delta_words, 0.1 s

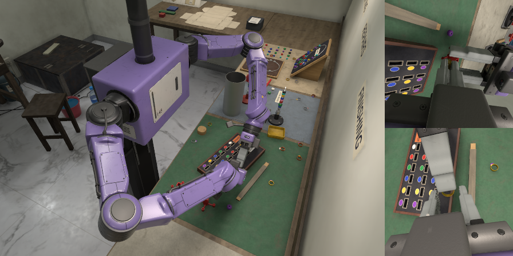R 164 812 584, 34 71 62, 88 0 -47, 38. L 176 799 607, -33 71 -62, -34 -71 -62, 5. Base. Camera 930, -1 70 71, 100 1 0

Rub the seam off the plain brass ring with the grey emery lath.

R left 2 near 3 L right 1 up 3 away 2 tipaway 0 close 5
